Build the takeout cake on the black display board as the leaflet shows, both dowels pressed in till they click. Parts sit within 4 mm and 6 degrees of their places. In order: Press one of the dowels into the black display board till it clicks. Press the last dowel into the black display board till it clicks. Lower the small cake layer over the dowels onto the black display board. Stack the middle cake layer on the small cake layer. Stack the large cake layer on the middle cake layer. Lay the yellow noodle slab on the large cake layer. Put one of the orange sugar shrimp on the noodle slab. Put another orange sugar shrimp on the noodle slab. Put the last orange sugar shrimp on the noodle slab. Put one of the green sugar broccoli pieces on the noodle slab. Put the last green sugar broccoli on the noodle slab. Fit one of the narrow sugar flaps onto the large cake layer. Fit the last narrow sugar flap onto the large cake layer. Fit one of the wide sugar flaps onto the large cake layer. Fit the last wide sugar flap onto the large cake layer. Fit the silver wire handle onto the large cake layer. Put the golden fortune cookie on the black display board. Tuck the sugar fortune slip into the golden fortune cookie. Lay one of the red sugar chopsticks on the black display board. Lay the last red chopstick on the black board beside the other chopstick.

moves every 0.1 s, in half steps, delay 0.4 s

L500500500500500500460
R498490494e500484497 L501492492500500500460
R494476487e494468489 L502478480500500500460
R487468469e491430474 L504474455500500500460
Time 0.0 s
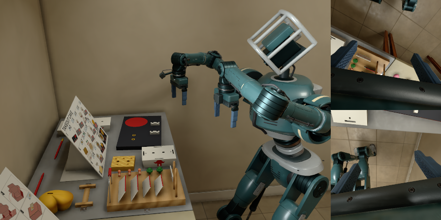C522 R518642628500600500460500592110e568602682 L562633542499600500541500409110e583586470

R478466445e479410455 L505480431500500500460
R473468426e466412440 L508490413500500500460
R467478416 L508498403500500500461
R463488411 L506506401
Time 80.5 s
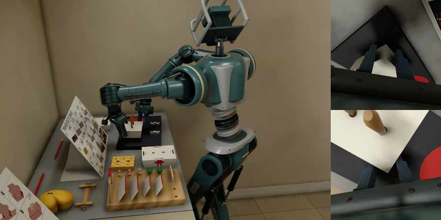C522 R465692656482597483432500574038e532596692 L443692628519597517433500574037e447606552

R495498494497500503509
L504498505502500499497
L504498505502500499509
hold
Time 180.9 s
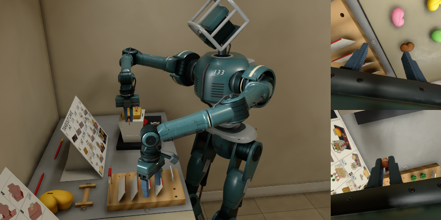C522 R456656601500600499600500504012e454594676 L490672481500600500451500413068e562600496

R507512562
R505518537
R503512516
hold
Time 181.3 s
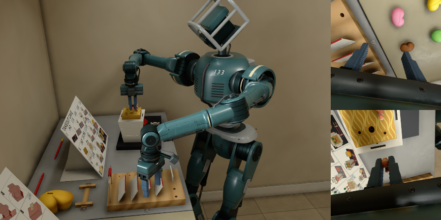C522 R459650624500600499600500502012e468601698 L490672481500600500451500413068e562600496

hold
R500510500501502502500
R500520500
R500522500
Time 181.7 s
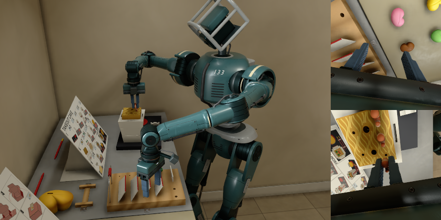C522 R461653633501600500600499502012e475606706 L490672481500600500451500413068e562600496

R500516500
R500510500
hold
hold
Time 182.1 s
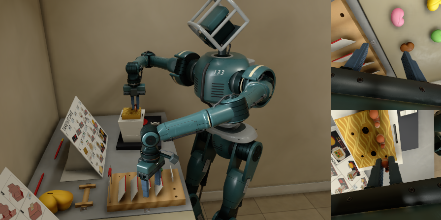C522 R461655633500600500600500502012e475606706 L490672481500600500451500413068e562600496

hold
R500506500
R501514502
R501516502497500500500
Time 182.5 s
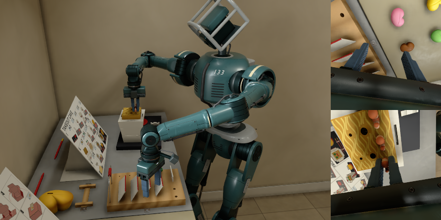C522 R461657633500600501600500502012e476606706 L490672481500600500451500413068e562600496

R500512500497500500509
R500508500500500500500
hold
hold
hold
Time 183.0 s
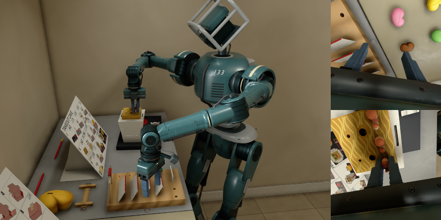C522 R461660633500600500600500502012e476606707 L490672481500600500451500413068e562600496

hold
R500480500
R500458497500500500513
R506444479
R511444457
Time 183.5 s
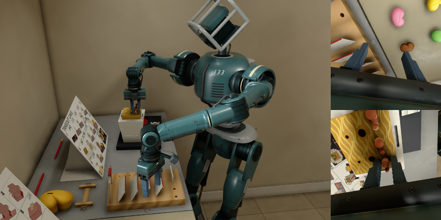C522 R461661633500600500600500502021e476606707 L490672481500600500451500413068e562600496

R517468429
R521498410502498499500e430450415
R523520403502496499500e432448406
R523526403
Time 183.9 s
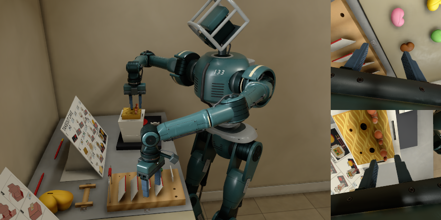C522 R462651630500600499600500502034e474605705 L490672481500600500451500413068e562600496

R526534403500496500500
R526536403497496500500
R523540403497496500500
R522542404e478492386
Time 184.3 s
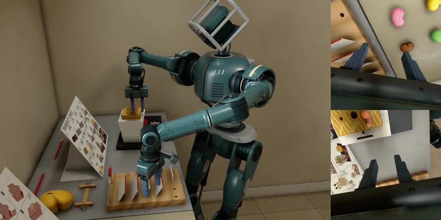C522 R466651610500600501600500503034e460595688 L490672481500600500451500413068e562600496

R523544406
R522546407498496501500
R520548408
R521552410499496498500
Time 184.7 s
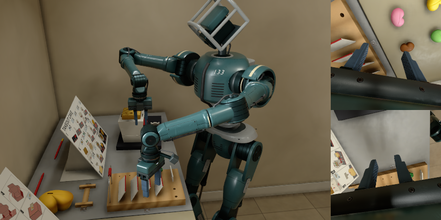C522 R472659589500600501600500506034e451591663 L490672481500600500451500413068e562600496

R521556412499496498500
R518560415
R515560428498498501500
R512558443
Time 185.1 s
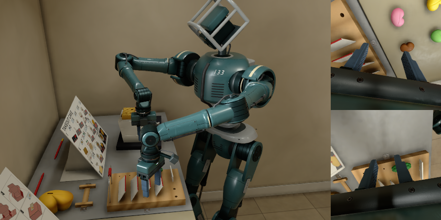C522 R477669569500600501600500508034e449593638 L490672481500600500451500413068e562600496

R508550462497498500500
R502536480
R499518493
hold
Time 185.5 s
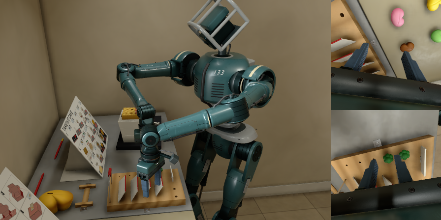C522 R481682552500600501599500510034e453601619 L490672481500600500451500413068e562600496

hold
hold
R497512500
R497524500500500503500
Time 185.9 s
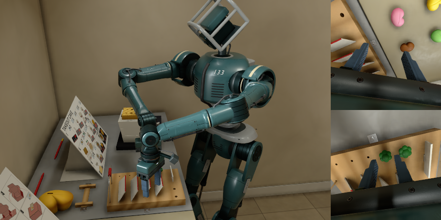C522 R482688548500600500599500511034e456606613 L490672481500600500451500413068e562600496

R499532498e507510486
R499532498
R500528500
R500522500
R500512500
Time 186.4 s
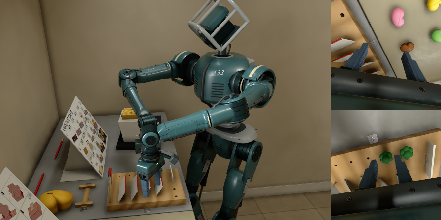C522 R481691548500600500599500511034e456607613 L490672481500600500451500413068e562600496

hold
hold
R500500500500500500497
R500500500500500500496
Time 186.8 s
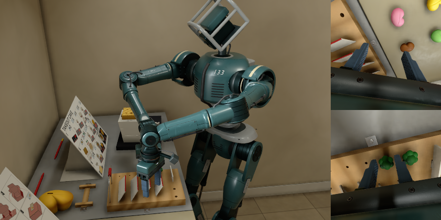C522 R481697548499600500599501511034e457610611 L490672481500600500451500413068e562600496

hold
R500500500500500500497
hold
R500500500500500500497
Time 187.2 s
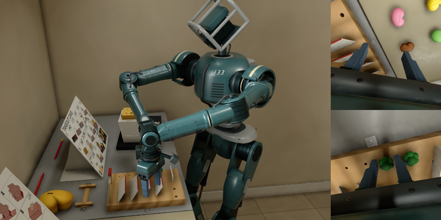C522 R481697548499600500599501511031e457610611 L490672481500600500451500413068e562600496

hold
hold
hold
hold
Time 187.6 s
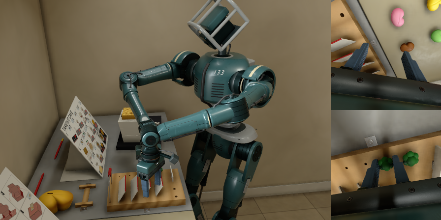C522 R481697548499600500599501511027e457610611 L490672481500600500451500413068e562600496

R500484500
R498466501
R500452503
R496442508
R490428526
R484420550
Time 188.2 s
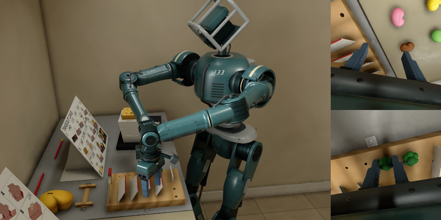C522 R481696548499600500599501511026e457610611 L490672481500600500451500413068e562600496

R477424566502502499500
R473434577
R471444584500502500500
R472450588500504500500e489470600
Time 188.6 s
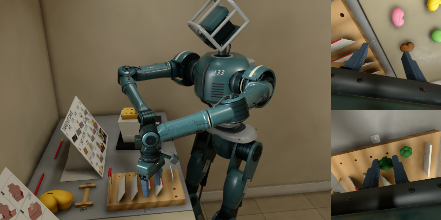C522 R480683550499600500599501511026e454602616 L490673481500600500451500413068e562600496

R470454592e498474601
R468458594503502500500
R468462594503502500500
R467464595502504499500
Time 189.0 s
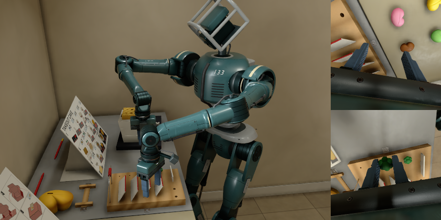C522 R475668566499600499600501510026e449594635 L490673481500600500451500413068e562600496

R467468595
R467472598
R465474599501502502500
R465476596501504502500
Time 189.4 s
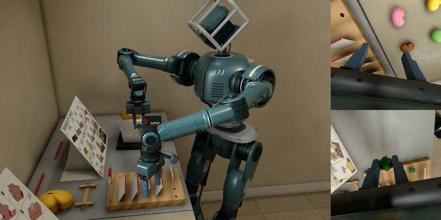C522 R468658587499600499600501507026e450590658 L490673481500600500451500413068e562600496

R465478599
R464482600502504499500
R464488600
R464494597503502500500
